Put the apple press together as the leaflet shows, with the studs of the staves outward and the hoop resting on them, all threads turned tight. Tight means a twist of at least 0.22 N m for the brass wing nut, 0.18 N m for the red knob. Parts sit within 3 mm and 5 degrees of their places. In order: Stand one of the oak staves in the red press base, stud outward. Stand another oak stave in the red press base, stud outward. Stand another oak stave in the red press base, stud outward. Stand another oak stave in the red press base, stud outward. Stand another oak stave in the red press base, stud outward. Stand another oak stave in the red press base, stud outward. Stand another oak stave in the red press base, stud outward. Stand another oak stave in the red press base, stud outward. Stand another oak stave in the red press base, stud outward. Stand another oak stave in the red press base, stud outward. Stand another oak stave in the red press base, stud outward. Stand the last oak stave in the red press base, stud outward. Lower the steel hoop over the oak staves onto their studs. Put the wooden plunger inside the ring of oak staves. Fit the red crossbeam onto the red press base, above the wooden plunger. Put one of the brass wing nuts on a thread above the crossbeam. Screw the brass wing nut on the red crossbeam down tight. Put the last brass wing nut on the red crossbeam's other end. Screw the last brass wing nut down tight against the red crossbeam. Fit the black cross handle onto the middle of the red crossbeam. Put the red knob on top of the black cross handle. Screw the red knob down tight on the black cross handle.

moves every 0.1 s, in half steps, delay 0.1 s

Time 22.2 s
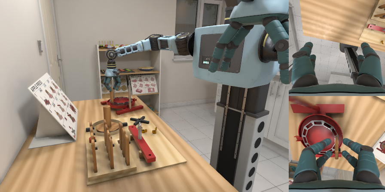C516 R444570533500600500420500440025t519479631i519521631m481521631r481480631e518498548 L546511331500600500448500586112t519566631i519434631m481434631r481566631e618481321

R502494500
R504470497500498500500
R504442489500492500500
R508430448500470500500
R513436401500444500500
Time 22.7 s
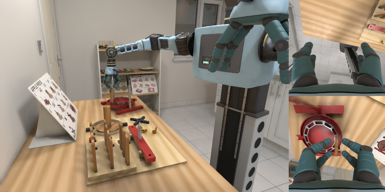C516 R445566532499600500422500438024t519480631i519520631m481521631r481480631e519497548 L546511331500600500448500586112t519566631i519434631m481434631r481566631e618481321

R516452360500418500500
R517466339500400500500
R518478331500386500500
R519484329500376498500
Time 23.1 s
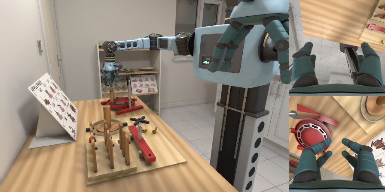C516 R446558511499600500455500411024t519480631i519520631m481521631r481480631e516498547 L546511331500600500448500586112t519566631i519434631m481434631r481566631e618481321

R520490333500372498500
R520492335500370498500e426526439
R519496339500368500500e426524431
R519498339500368500500e427516422
